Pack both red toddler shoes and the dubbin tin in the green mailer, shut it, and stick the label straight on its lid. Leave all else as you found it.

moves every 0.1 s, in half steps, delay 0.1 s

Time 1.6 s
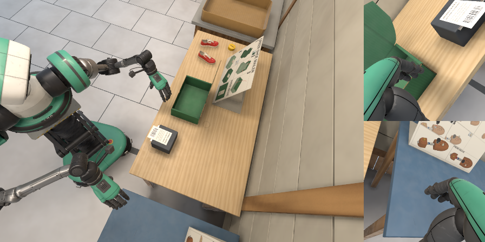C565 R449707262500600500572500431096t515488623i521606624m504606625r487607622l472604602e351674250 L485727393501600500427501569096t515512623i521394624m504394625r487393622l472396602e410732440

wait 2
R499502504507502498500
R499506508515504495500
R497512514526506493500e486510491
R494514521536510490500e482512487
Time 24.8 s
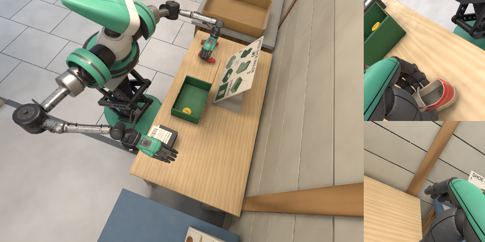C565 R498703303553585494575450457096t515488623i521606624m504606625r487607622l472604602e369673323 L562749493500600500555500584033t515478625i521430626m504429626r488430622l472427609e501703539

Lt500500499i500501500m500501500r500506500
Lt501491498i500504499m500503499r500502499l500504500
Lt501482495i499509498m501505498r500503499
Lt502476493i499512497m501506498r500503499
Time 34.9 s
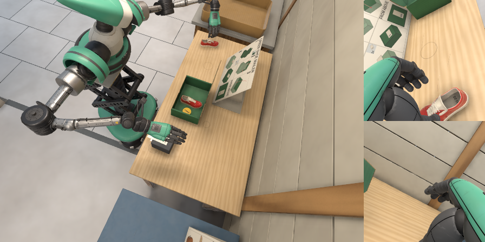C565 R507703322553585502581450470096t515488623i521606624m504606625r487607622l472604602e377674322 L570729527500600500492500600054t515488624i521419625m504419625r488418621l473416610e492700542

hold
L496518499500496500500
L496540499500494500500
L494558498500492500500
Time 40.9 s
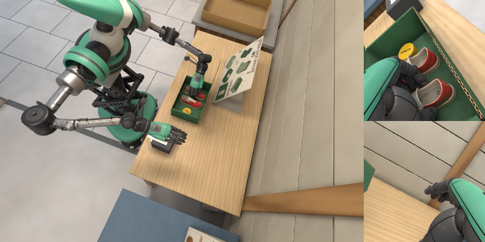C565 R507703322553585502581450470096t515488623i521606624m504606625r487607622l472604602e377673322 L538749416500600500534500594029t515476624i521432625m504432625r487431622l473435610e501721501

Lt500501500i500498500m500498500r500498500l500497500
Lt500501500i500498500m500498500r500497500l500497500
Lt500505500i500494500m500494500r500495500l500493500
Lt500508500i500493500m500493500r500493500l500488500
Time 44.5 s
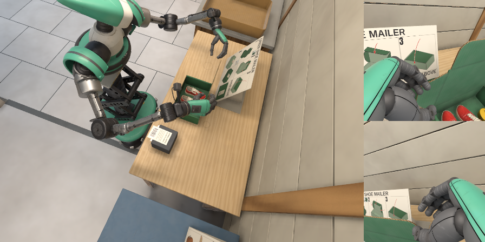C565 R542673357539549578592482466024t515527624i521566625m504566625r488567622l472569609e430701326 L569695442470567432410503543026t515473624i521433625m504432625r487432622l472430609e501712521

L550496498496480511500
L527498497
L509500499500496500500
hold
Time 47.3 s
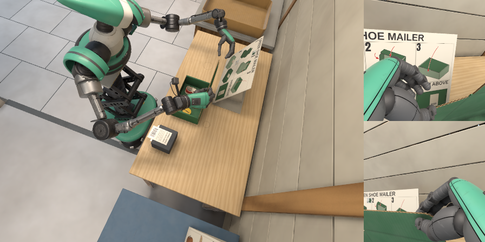C565 R545681371549547574586462467000t516541624i522555626m504553624r488548622l473551609e427709328 L576694442473564428406500535026t515473624i521433625m504432625r487432622l472430609e503710518

R477510510487500465500
R477514510486500465500i498485494r500499500
R479516511486498465500
R481520510486498465500t498516493i497483493
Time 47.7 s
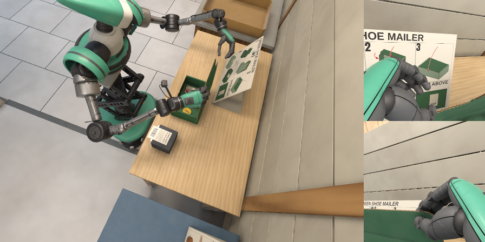C565 R540682372560539569573438471000t518543624i522557627m504552624r487547621l473551609e419714327 L576694442473564428406500535026t515473624i521433625m504432625r487432622l472430609e503710518

R485524511487498465500
R488530510486500465500
R490532509485500466500t496512495m500497499
R493534508485500466500
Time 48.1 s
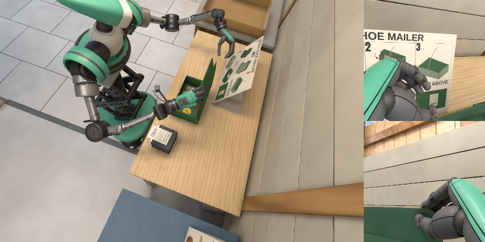C565 R536684374569529566555419479000t520546622i519559627m504553624r487547621l473551609e415725334 L575694442473564428406500535026t515473624i521433625m504432625r487432622l472430609e502710518

R495538507487498465500t493509496i501482494m501496498
R499542504487498465500t497512494i501482494m501497498
R501544503487500467500
R504544501485500466500
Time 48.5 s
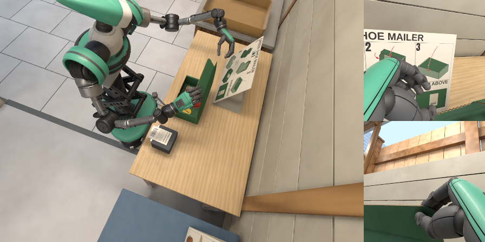C565 R534689374575517564532406487000t521549621i520561627m504556625r487550622l473551609e419743355 L575694442473564428406500535026t515473624i521433625m504432625r487432622l472430609e502710518

R504544501486500465500t496509496m500493497r501496498
R506544502487500465500e523516558
R506540500487498467500i500483494r502492496e520504533
R508536501487498467500e525498524
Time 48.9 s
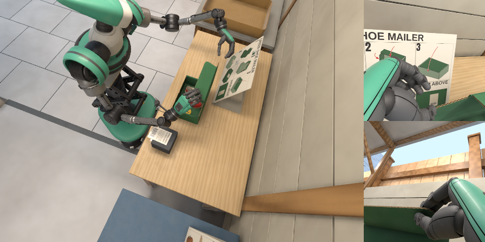C565 R534694374578504562507400498000t521546622i520558627m504557626r486554624l472551609e424747368 L576694442473565428406500535026t515473624i521433625m504432625r487432622l472430609e502710518

R509534499490500470500i500486495r503489495
R509530499492500476500
R509524499494498483500
R508520501495498490500t497510496i500490497m500495498r502492496
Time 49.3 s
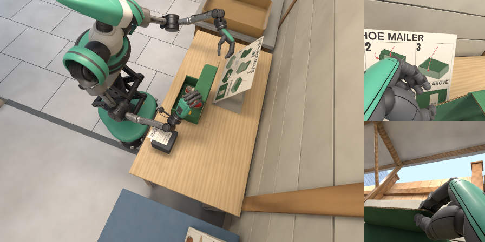C565 R535698375578492563486401505000t521546622i521558627m504557626r486554624l472552610e429746372 L576694442473564428406500535026t515473624i521433625m504432625r487432622l472430609e502710518

R506518496t499503499i500497499m500498499r500497499l501500500
Rt500499500i500501500m500501500r500501500l500501500
Rt500499500i499501500m500501500r500501500l500502500
Rt500498500i499501500m500501500r501501500l500502500
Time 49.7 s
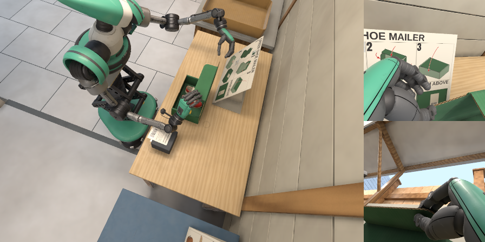C565 R535699375577491563484402506000t521545623i521561627m504559626r486557624l471554610e430746372 L576694443473564428406500534026t515473624i521433625m504432625r487432622l472430609e502710518

Rt500497500i500501499m500501499r500501499l500502500
Rt499493501i500505499m500504499r500505499l500508500
Rt497487501i500511499m501509499r501510498l501514500
Rt497493501i500501498m501503499r502507499l501509499
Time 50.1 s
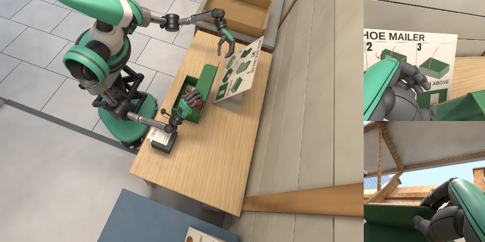C565 R535699375577492563484401506010t520540623i521566627m503564626r486561624l471559610e430746372 L576694443473564428406500535026t515473624i521433625m504432625r487432622l472430609e502710518

R499506491t496490501i500501497m501505499r502508498l501508499 L500500494500500500500
R492506482t497493501m500503499r500503499
R479508466i500497498r500501499
R464510448i500495499m500499500r500499500
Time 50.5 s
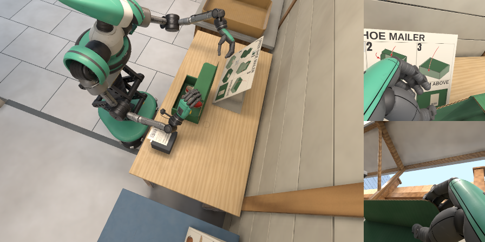C565 R534699374577492563485401506028t516528624i521573625m504570625r488570622l472570609e430746372 L576694442473564428406500535026t515473624i521433625m504432625r487432622l472430609e502710518

R453510437501500503500i500493499m500497500
R459504440503500508500i500493499r500499500
R503502499500500500500i500492499
hold
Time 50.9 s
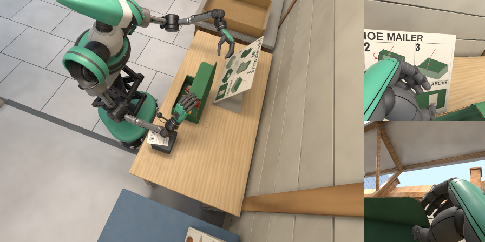C565 R531700369578492562485401506027t516527625i521571625m504568625r488568622l472570609e427746370 L576694442473564428406500535026t515473624i521433625m504432625r487432622l472430609e502710518

R501502498i500491500
hold
Ri500491499
hold
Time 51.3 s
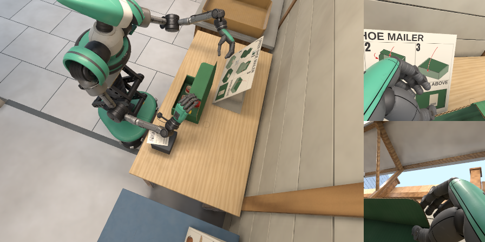C565 R531700369578492562485401506026t516527625i522568626m504568625r488568622l472570609e427746370 L576694442473564428406500535026t515473624i521433625m504432625r487432622l472430609e502710518

hold
Ri499493498
hold
R501500503
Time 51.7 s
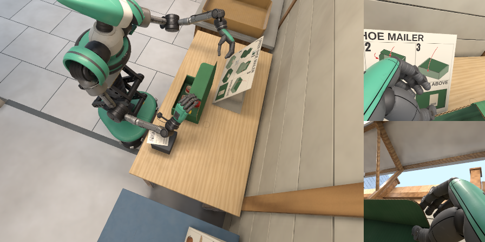C565 R531700369578492562485401506025t516527625i521567625m504568625r488568622l472570609e427746370 L576694442473564428406500535026t515473624i521433625m504432625r487432622l472430609e502710518

R502486501500500504500
R501472498503500510500
R495466492507500515500
R489470483509500522500i499497500
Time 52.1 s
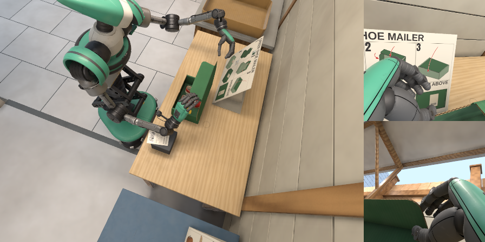C565 R531696369578495562489401505024t516527625i521564625m504568625r488568622l472570609e427746369 L576694442473564428406500535026t515473624i521433625m504432625r487432622l472430609e502710518

R484470475510500530500
R482470470513498533500i500501500
R484472468514500535500i501503500
R487474472513500535500i501504501e455476432
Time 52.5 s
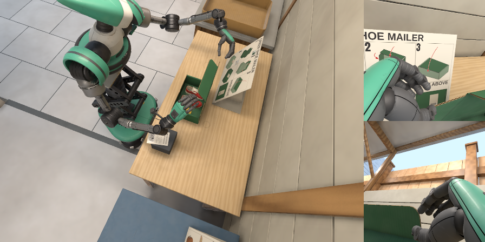C565 R528690362577508563514401495024t516527625i521563625m504568625r488568622l472570609e418745359 L576694442473564428406500535026t515473624i521433625m504432625r487432622l472430609e502710518

R494482476513502535500i500504501
R500494478512502537500
R507502481509504538500i500501500
R509504482509504538500
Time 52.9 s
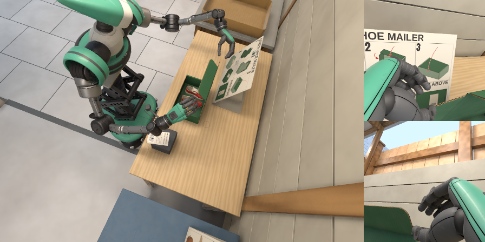C565 R527688358574523563539409487026t516527625i521567626m504568625r488568622l472570609e410737344 L576694442473564428406500535026t515473624i521433625m504432625r487432622l472430609e502710518

R511504483510504536500
R511502483510504536500
R511504483510504536500e477410431
R511504483509504538500e481404437
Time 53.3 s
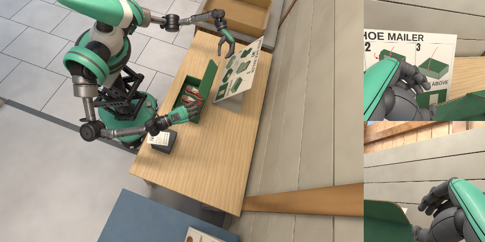C565 R529690355569536563558421481025t516527625i521567626m504568625r488568622l472570609e406726333 L576694442473564428406500535026t515473624i521433625m504432625r487432622l472430609e502710518

R510506480509504538500e489410451
R510504480509504538500
R512504481511504538500
R512506481511506538500
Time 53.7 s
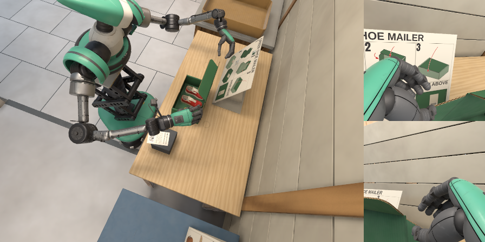C565 R532691350557550565579444474025t516527625i521567626m504568625r488568622l472570609e404705322 L576694442473564428406500535026t515473624i521433625m504432625r487432622l472430609e502710518

R512506481510506536500
R512504481510504536500
R512504481509504538500
R513506482509504538500
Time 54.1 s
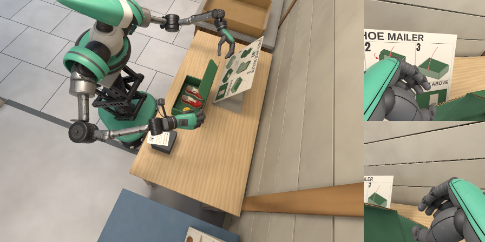C565 R534693346545559567589469468025t516527625i521567626m504568625r488568622l472570609e410699320 L576694442473564428406500535026t515473624i521433625m504432625r487432622l472430609e502710518

R513506482509504538500
R513506483508504535500
R509504486506502528500
R505502491505502521500
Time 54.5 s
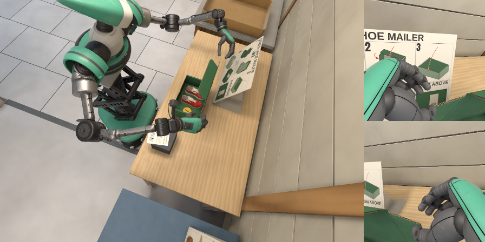C565 R536695343533563570593491464025t516527625i521567626m504568625r488568622l472570609e416697321 L576694442473564428406500535026t515473624i521433625m504432625r487432622l472430609e502710518

R502500494
hold
R500500500500500500500
hold
R500502504 L497502497
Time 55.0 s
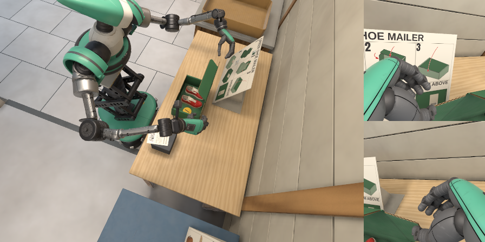C565 R536695342529564571593499464025t516527625i521567626m504568625r488568622l472570609e420696322 L576694442473564428406500535026t515473624i521433625m504432625r487432622l472430609e502710518

R508514514 L489512489498498499500
R514526525499502502500 L482524480499496497500
R516530532 L482530474
R515528534t499504500i500496500m500498501r500497500l500497500e506504502 L484530468t500498500i500502500m500503500r500504500l500503500
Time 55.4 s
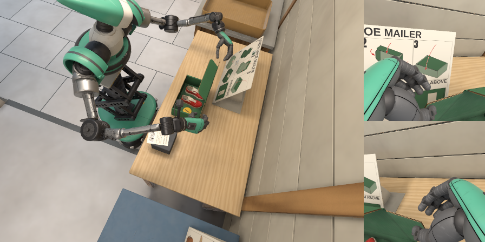C565 R539699347529565571593499463025t516527625i521567626m504568625r488568622l472570609e421698322 L573698438476564427406501533026t515473624i521433625m504432625r487432622l472430609e500714519

R514528531t499505500i500494500m500496501r500495500l500495500 L488528470t500496500i500504500m500504500r500505500l500505500
R510522525t500505500i500494500m500496500r500495500l500495500 L491522473i500504500m500505500r500505500l500505500
R505512515t500505500i500494500m500494500r500495500l500495500 L495512485t500496500i500504500m500505500r500505500l500505500
Rt500505500i500494500m500494500r500495500l500495500 L496504494i500504500m500505500r500505500l500505500
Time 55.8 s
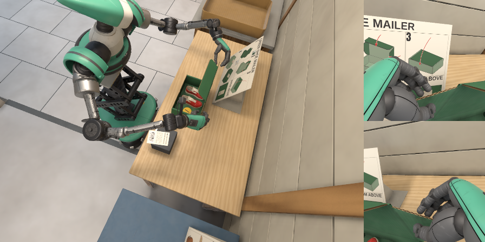C565 R541704352529565571593499463014t515532625i521560626m504563625r488563622l472564609e422699323 L572703433475564427406501533017t515469624i521437625m504438625r487438622l472436609e500716517

Rt500505500i500494500m500495500r500495500l500495500 Lt500497500i500504500m500505500r500505500l500505500
Rt500505500i500494500m500494500r500495500l500495500 Lt500497500i500505500m500505500r500505500l501505500
Rt500505500i500494500m500494500r500495500l501495500 Lt500497500i500505500m500505500r500506500l501505500
Rt500505500m500495500r500495500l501495500 Lt500497500i500505500m500505500r500506500l500505500
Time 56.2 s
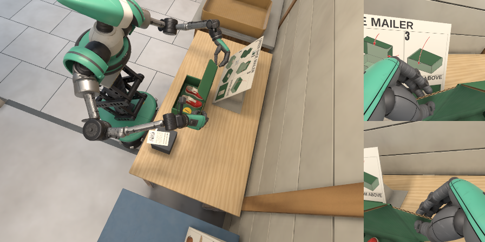C565 R541704352529565571593499463002t515538625i521554626m504556626r488556622l472558609e422699323 L571703433475564427406501533008t515466624i521443625m504444625r487445622l473442609e499717517

Rt500501500r500494500l500495500 Lt500496500i500505500m500505500l500505500
Rt501508497i499494498m500499499r500493500l500493500 Lt500496500i500505500m500504500
Rt501515494i499492497m500498498r500498499 Lt499500500i500502500m501500500l500503500
Rt502520492i499490496m500497498r500497498 Lt501494498i500503499m501501499r501503499l500503500
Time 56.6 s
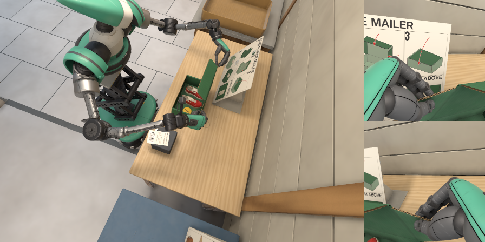C565 R541704352529565571593499463000t515538625i521552626m504553625r487552623l472551609e422699323 L571703433475564427406501533002t515464625i521448626m504448626r487448622l472447609e499717517

Rm500497498r501496498 Lt501487495i499505497m501503498
Ri499489496m500496499r501497499l500499500 Lt502484494i499507496m500504498r501503499
R497500501502504501500 L496498500500496500500
R492500503502510501500 L492498503500490500500t501485495i500508497m500505498r500504498l500501500
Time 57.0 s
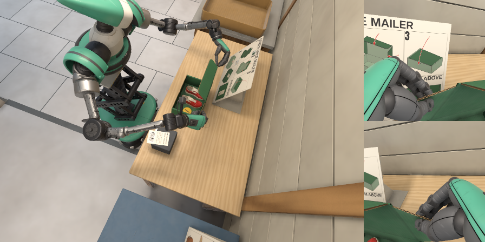C565 R541704352530564571592499462000t515539624i520552626m504553625r487553622l472549609e422699323 L571703433476564427405501532000t515462623i521448624m504448625r488448622l472450609e499717518

R486500508500516500500 L488498504500482500500
R483500511500522500500 L481498504500478500500
R480500514500528500500 L475500503500472500500
R478502518500532500500 L472500500499468502500
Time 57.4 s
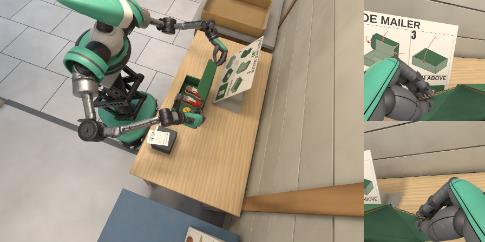C565 R538704353540564565586499448000t515539624i520552626m504553625r487553622l472549609e416697321 L569703434488565425401501517000t515462624i522449625m504448625r487448622l472450609e496719522

R479502522500534500500 L471500498499466502500
R482502525502534501500 L471500493500466500500
R483502528502534501500 L470500489498468499500
R486502531500532500500 L469502486498468499500
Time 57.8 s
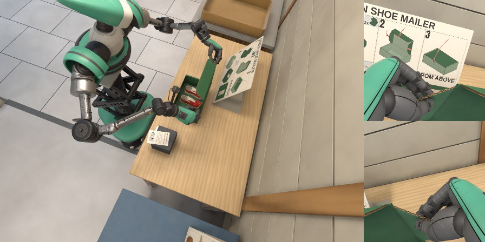C565 R535704356555564553570499429000t515540624i520553626m504553625r488552622l472549609e413697320 L564703434507564424400502492000t514462624i522449625m504448625r487449622l472450609e492722525

R487502534501532498500 L468502484498468499500
R489502534501532498500 L468502482498468499500
R491504535501532498500 L470502478498468499500
R493504536501532498500e544514514 L472502477500468500500
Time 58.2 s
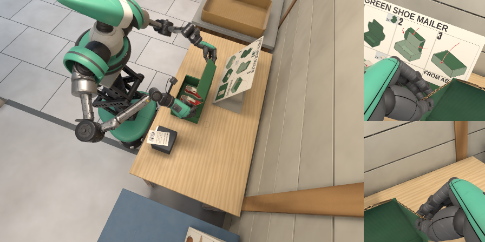C565 R532704361567563538551498414000t516540624i520554627m504552625r488550621l472549609e417700322 L559704432526563427405502469000t516461624i522446626m504449625r487452620l472450609e492725521

R495504537501530498500 L472502477498470499500
R495504535501530498500t500517494i500486495m500498499r500499499 L474504477498470499500e509508459
R495506535499530497500 L475504476499472497500
R498506533499528497500 L475504476499472497500
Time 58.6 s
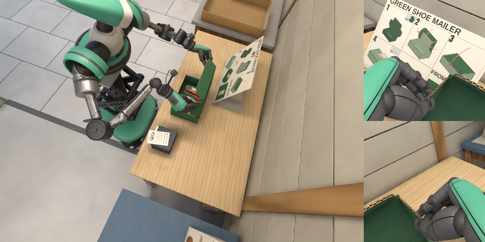C565 R531705365575562524532498405000t517540625i521555627m504552625r488549621l472549609e424702324 L556704429541562433413503450000t517462624i522446626m504450625r487452620l472451609e493727515

R494510532500522496500t498517493m500499499 L475508480498478495500
R489512528498514493500 L473512486496484494500
R486516527498510493500 L472514489497490492500
R486518527499508491500t496516494 L472516489497494492500
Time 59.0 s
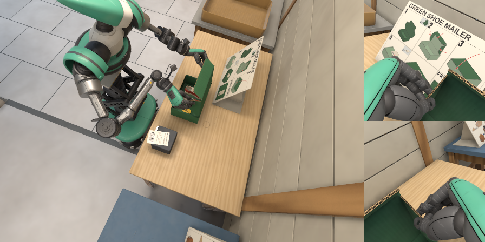C565 R529706369581557509515495401000t518541624i522557627m504552625r488549620l472549609e432706329 L551706428556557440424505435000t518462624i522444626m504449625r487452620l472451609e492730508

R484520524497502490500 L472520494495498492500t497486494m500503498
R480522520495498490500 L471522498495502492500
R478526518495496490500 L473526498497504490500e480510529
R480528518497496490500 L473528498497504490500
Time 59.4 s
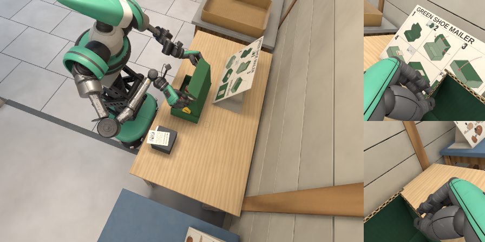C565 R524709371587550505510491401000t517540625i522558628m504552625r488549620l472549609e430710330 L546709429562550439427509432001t517462624i522443626m504449625r487452620l472451609e489733512

R482530519497494490500t495515493 L475530499495504490500
R483530517495494490500 L477530500497506490500
R484532515495496492500e484508496 L479532499497506490500
R485534516495496492500 L480534497497504490500
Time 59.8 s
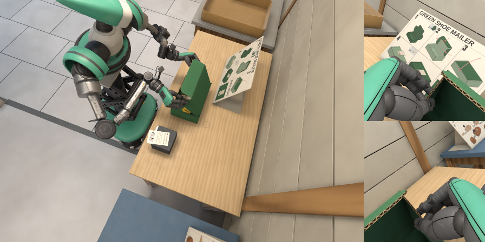C565 R520714373591542503510487401000t516540624i522558628m504552625r488549620l472549609e426712329 L541713430566542438428513432001t517462624i522443626m504449624r487452620l472451609e483734519

R488534515497496492500 L482536497497504490500t497486495i498514495m500502499
R489536513497494492500 L484536498497504490500
R492536510495492492500e473524503 L487536499499506491500
R493534508494492493500e469524503 L489536500499508491500
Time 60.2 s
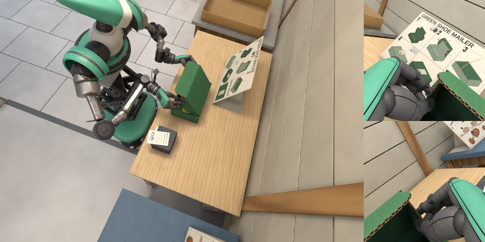C565 R516719374594534503509483402001t515539624i522558628m504552624r488549620l472549609e422715329 L538718432569534436429518432001t516462624i522443627m504449625r487452620l472451609e478736524

R492532505494490493500 L491534501499510491500
R492530505492490493500 L490532503501510492500
R494530504493490495500i498482493m501500500 L493532502503510493500
R496526505495492496500 L496528500503508493500
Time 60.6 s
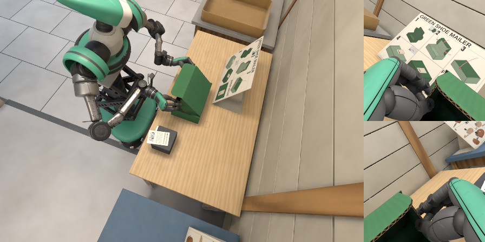C565 R514723375596529505512478403001t515539624i522558628m504552625r488549620l472549609e417717329 L536723433569529433427522435002t515462624i522443627m504449625r487452620l472451609e476735529

R499522504494492498500 L496524499502508494500
R500516504 L499518497t498489496i499512496
R502510505497496501500 L499512497502504501500t499496499i499505499m500501500e504494506
R504508506499496502500 Lt500501500i500499500m500499500
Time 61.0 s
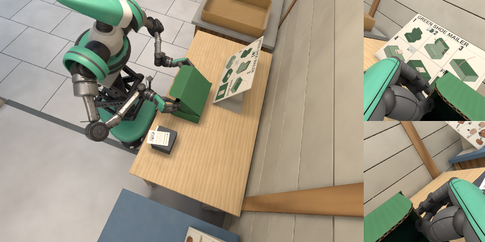C565 R513726375596526507513475404001t514539624i522558627m505553625r488549620l472549609e414717328 L535726434568525431427525437002t515463624i522443627m504449625r487452620l472451609e474733533

Rt499517494i497481493 Lt500501500i500499500r500498500l500498500
L501504496502502501500t500502500i500499500m500498500r500497500l500497500
Lt500502500i500499499m500497500r500496500l500496500
R503504503 Lt500505500i500495499m500493500r500493500l500495500
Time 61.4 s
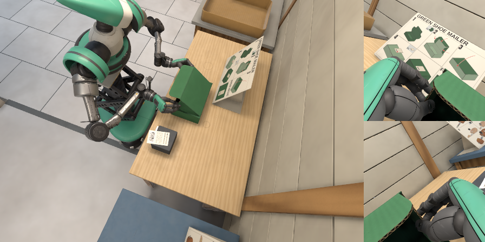C565 R513727375596525507514475404001t514539624i520557627m505553625r488549620l472549609e414718328 L535726433567526431426525438007t515465624i521439627m504447625r487449620l472448609e474733533

Li500495499m500491500r500489501l500488500
Rt501516494 Lt500502500i499497499r500490501l500490500
Li499500499
Li500502498l500497500
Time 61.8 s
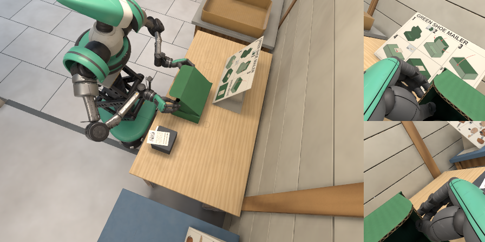C565 R513727375596525508514475404001t514539625i520557627m505553625r488549620l472549609e414718328 L535726433567526431426525438018t515469624i521434626m504438625r487438621l472437609e474733533

Li500503499
R504506501 L500502500i500504499
Re499490502 L500502500i500504499e496490500
Re496482505 Li500505499e493480502
R501506503e495476507 L501502498e489472500
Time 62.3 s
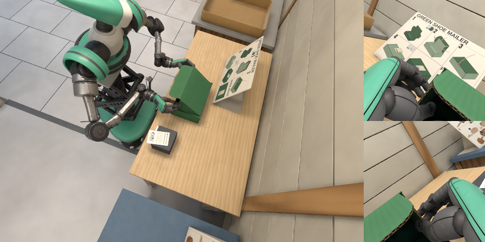C565 R513727375596525508514475404001t514539625i520557627m505553625r488549620l472549609e414717329 L535727433567526431426526438017t515468624i521435625m504438625r487438621l472435609e474732533

Re495474509 Li500505500e487470499
Re494470511 L498504499i500505500e485466499
Re493468512 Le485462499
Re493466512 Li500505499e484462496
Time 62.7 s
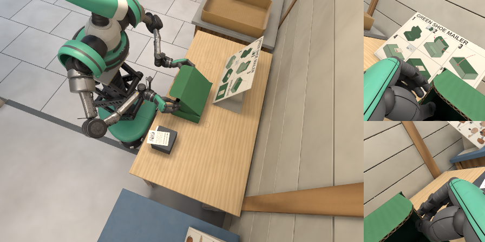C565 R513727375596525508514475404001t514539625i520557627m505553625r488549620l472549609e412710331 L535727433567526431426526438016t515468624i521437626m504438625r487438621l472435609e471724533

Re495466513 Le484462496
R501506503e495466513 Le485462494
Rt502517494i500481493m499499500e497466514 L498502499e487462495
Re497470514 Le489466494
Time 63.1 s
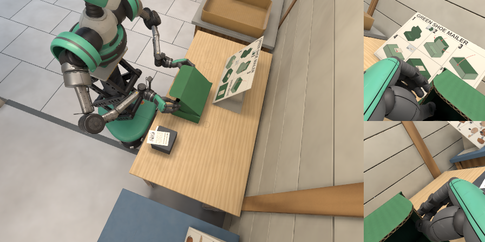C565 R513727375596525508514475404001t514539625i520557627m505553625r488549620l472549609e411703334 L535727433567526431426526438016t515468624i521438626m504438625r487438621l472435609e468716532

R501504503e495476513 Le489470494
Re491486514 L498500499e491476495
Rt501516494m501497498e486494514 Le493480495
R501502503
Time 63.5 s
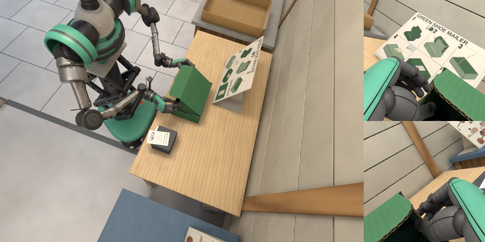C565 R513727375596526508514475404001t515539625i521557627m504552625r488549620l472549609e410699337 L535727433567526431426526438016t515468624i521438626m504438625r487438621l472435609e466711531

hold
Li499504499
hold
L501496498
